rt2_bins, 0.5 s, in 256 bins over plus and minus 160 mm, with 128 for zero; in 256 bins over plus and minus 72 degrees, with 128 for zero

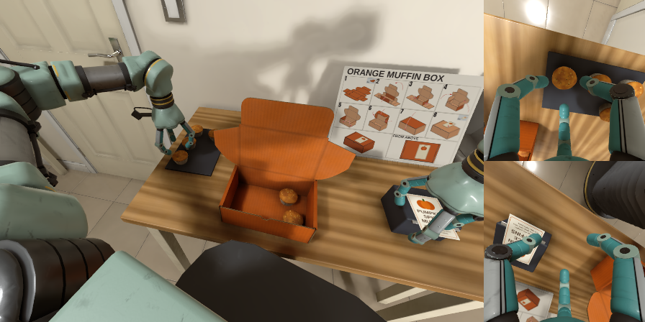R 446 -197 140, 1 0 -100, -26 96 0, 80, tips 0 -48 146, 41 24 147, -41 24 147. L 440 466 86, 0 0 -100, 53 85 0, 57, tips 0 36 146, 32 -18 146, -31 -18 146. Base. Head 28 45. Camera 97 39 517, 62 33 -71, 46 -89 0

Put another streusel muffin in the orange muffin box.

0 128 128 128 128 128 128 111 128 128 128 128 128 128 128 128 128 127 126 91 128 128 125 130 128 134 128 133 126 128 123 126 128 128 128 128 128 128
